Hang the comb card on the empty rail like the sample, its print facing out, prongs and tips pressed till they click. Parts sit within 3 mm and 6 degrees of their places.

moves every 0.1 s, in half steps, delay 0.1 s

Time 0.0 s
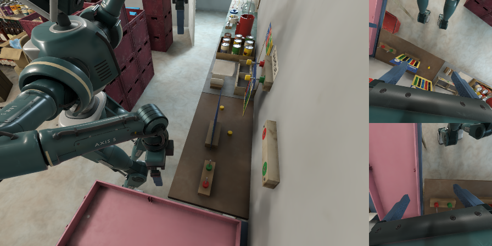C549 R482632321501600500501500600110e418560285 L497564421501600500501500600110e455527481

hold
B501500497
B503501488
B505502475
B507503462
B510503452
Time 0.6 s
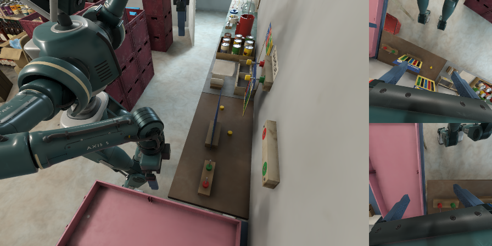C549 R478632317501600500506500600110e414560284 L498564416501600500506500600110e459527479

B512503443
B514504435
B515505429
B516505425
B516504423
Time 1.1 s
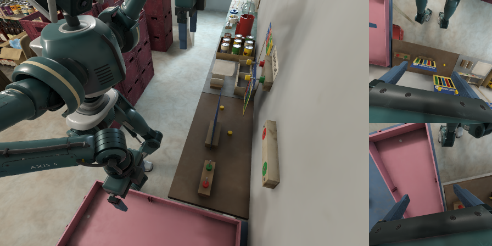C549 R463632303501600500526500596110e392560284 L503564396501600500527500596110e478527464

B516504423
B515504426
B514504431
B513504437
B512504445
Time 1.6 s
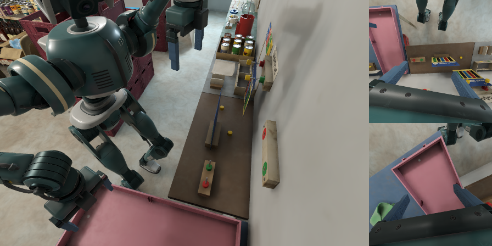C549 R435632289501600500554500584110e364560292 L501564365501600500554500584110e497527440

B509503455
B507502467
B504501479
B502501490
hold
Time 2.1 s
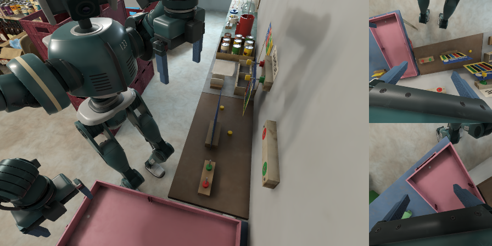C549 R422632286501600500565500576110e350560299 L498564352501600500565500576110e505527425

hold
hold
hold
L504512496500498500460
L507524491500496500460
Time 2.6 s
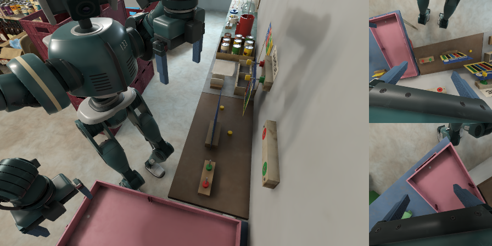C549 R422632286501600500565500576110e350560299 L498564352501600500565500576110e505527425

L513544483500494500460
L516562475500490500460
L520580469500488500460e515524477
L524590464500486500464e514526471
L526592462500486500500e516532467
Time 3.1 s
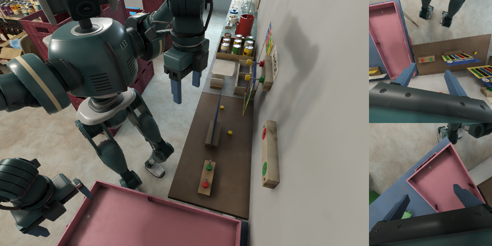C549 R422632286501600500565500576110e350560299 L502580346501600500558500581070e508531421

L526594462500486500500e516536465
L526594462500486500500e514540463
L526594464498484500500e512542463
L526594464498486500500e510546461
L526592464500486500500e507550459
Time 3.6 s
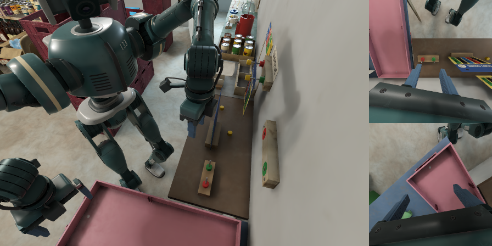C549 R422632286501600500565500576110e350560299 L509603337500600500548500588046e512541411

L526592462500486500500e503552458
L526594462498486498500
L526594462498486498500
L524590464500486500500e506578462
L522584469500486500500
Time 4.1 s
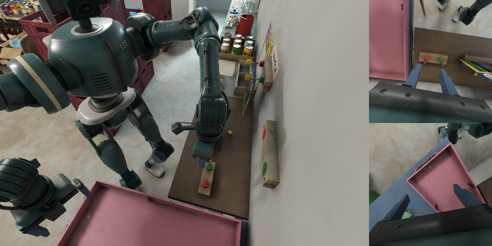C549 R422632286501600500565500576110e350560299 L517631326500600500534500594046e513557399

L518574473498490500500
L513554481498494498500
L509536487500496498500
L504522494
L500512498500498500500
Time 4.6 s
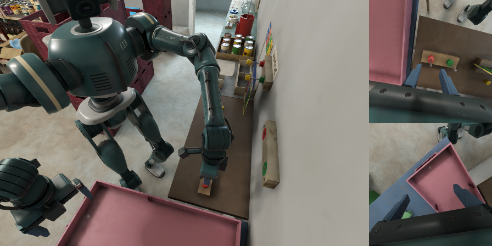C549 R422632286501600500565500576110e350560299 L520646320500600500527500596046e512573392

L500504500
hold
hold
L500508500500500500490
L500520500
L498538500
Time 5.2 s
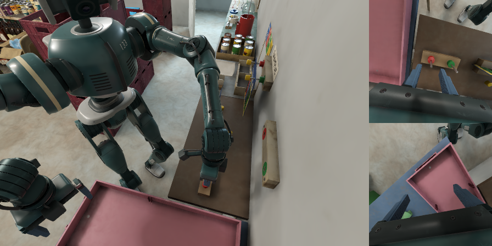C549 R422632286501600500565500576110e350560299 L520649320500600500526500596040e512574392

L498550500
L498556500
L498552500
L498544500
L500536502
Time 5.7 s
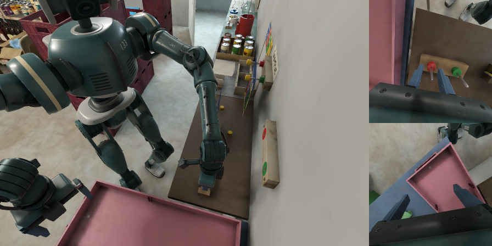C549 R422632286501600500565500576110e350560299 L520662320500600500526499596036e511582390

L500524500
L500512500
hold
L500502500
hold
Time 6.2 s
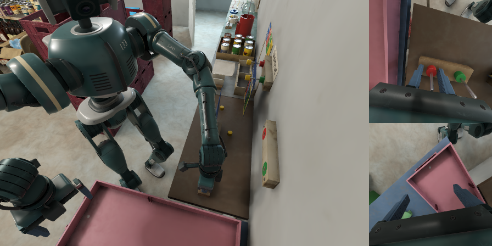C549 R422632286501600500565500576110e350560299 L520667320500600500526500596036e511586390

L500500500500500500464
hold
hold
hold
hold
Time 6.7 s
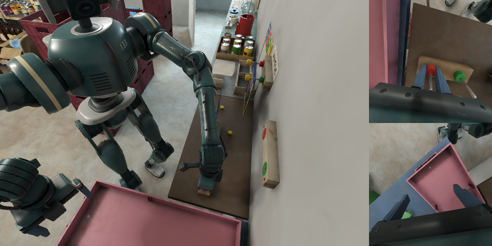C549 R422632286501600500565500576110e350560299 L520667320500600500526500596023e511586390

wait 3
L500492498
L500482500
L500468500
L504458502498500496500
L510448507495500490500
L515444515495500484500
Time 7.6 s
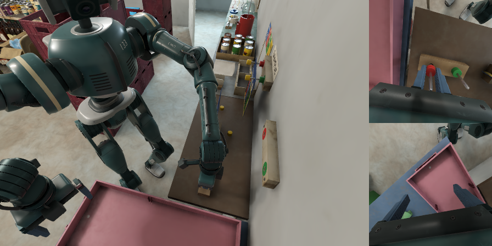C549 R422632286501600500565500576110e350560299 L520661320502600500527500596023e512582391

L523442521494500476500
L528444526492500470500e516438533
L530444528492500466500e512438535
L528444528492500466500e508444534
L528446526492500466500e506452532
